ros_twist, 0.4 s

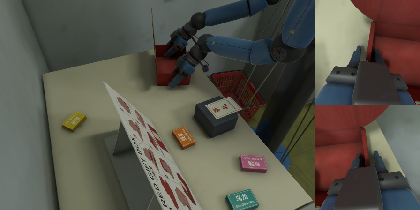R 460 -213 828, 63 -4 -78, 11 -98 14, 39. L 435 18 826, 59 15 -79, 8 -99 -13, 39. Base. Camera 467 856 1537, 3 -70 -72, -100 -4 0

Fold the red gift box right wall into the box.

right_twist: {linear: {x: -0.004, y: 0.009, z: 0.039}, angular: {x: 0.17, y: 0.02, z: 0.00}}
right_gripper: {position: 0.054}
left_twist: {linear: {x: 0.000, y: -0.008, z: 0.042}, angular: {x: -0.16, y: -0.02, z: 0.00}}
left_gripper: {position: 0.054}
cmd_vel: {linear: {x: 0.000, y: 0.000}, angular: {z: 0.000}}
